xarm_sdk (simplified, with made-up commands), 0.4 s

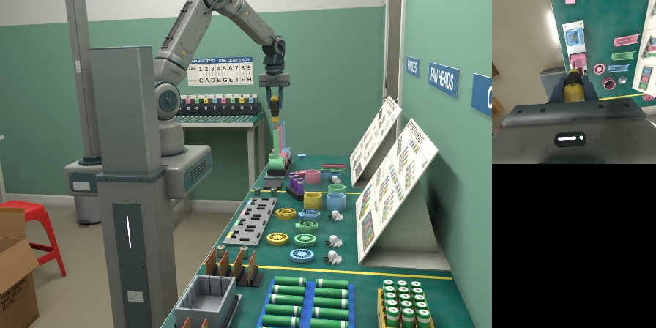R 510 -294 1054, 1 0 -100, -8 -100 0, 31. Base. Camera -1285 -548 1285, 95 20 -24, 20 -98 -4
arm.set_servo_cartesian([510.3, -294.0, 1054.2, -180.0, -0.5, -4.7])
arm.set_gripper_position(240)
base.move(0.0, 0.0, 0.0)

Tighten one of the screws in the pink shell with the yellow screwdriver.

arm.set_servo_cartesian([508.8, -296.8, 1051.1, -179.7, -0.4, -59.7])
arm.set_gripper_position(2)
